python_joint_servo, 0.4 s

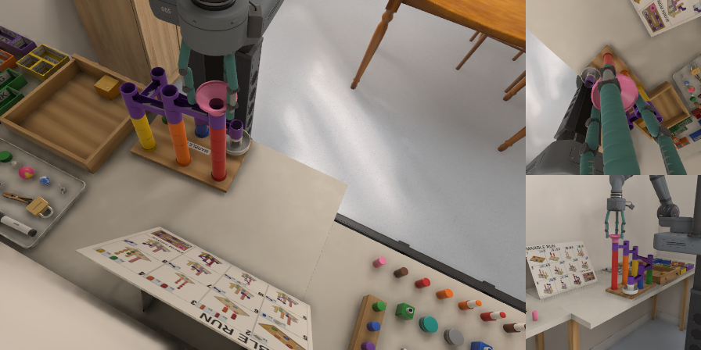R joints 36 -95 19 103 -19 67 -47, 365 202 329, 0 0 -100, 100 -4 0, 77. Torso joints 861. Base. Camera 747 394 791, -49 -9 -87, -36 93 11
arm.servo_j([0.628, -1.658, 0.332, 1.801, -0.325, 1.178, -0.819])
arm.gripper.move(0.077)
torso.move(0.861)
base.move(0.000, 0.000, 0.000)

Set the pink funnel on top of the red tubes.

arm.servo_j([0.631, -1.662, 0.335, 1.807, -0.323, 1.165, -0.812])
arm.gripper.move(0.096)
